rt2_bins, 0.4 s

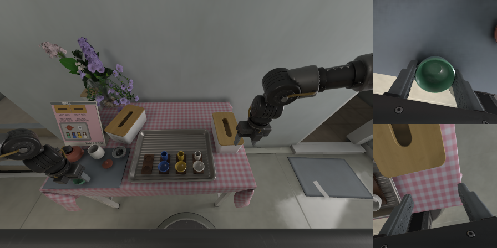R 451 -257 162, 0 0 -100, 4 -100 0, 68. L 336 483 32, 0 0 -100, 0 -100 0, 53. Base. Head 0 50. Camera 127 0 671, 64 0 -77, 0 -100 0

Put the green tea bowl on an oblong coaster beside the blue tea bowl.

0 128 128 128 128 128 128 97 131 114 157 128 128 128 156 128 128 128 128 128
